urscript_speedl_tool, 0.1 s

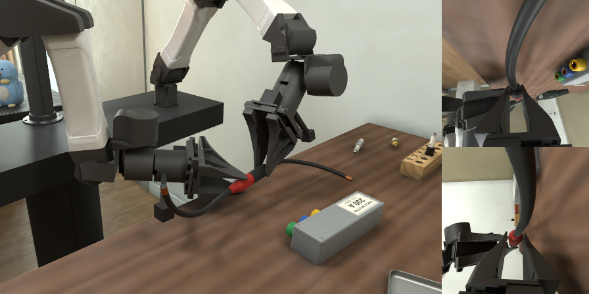R 43 303 559, 99 8 13, -10 99 13, 27. L 91 299 613, -43 70 -57, 77 -5 -64, 21. Camera 360, 2 39 92, 100 -4 0

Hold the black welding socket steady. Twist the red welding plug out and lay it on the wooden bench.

speedl(in_tool([0.000, 0.000, 0.000, 0.00, 0.00, 0.00]), a=5) # right
rq_move(134) # right
speedl(in_tool([0.001, -0.005, 0.000, 0.00, 0.00, 0.00]), a=5) # left
rq_move(219) # left
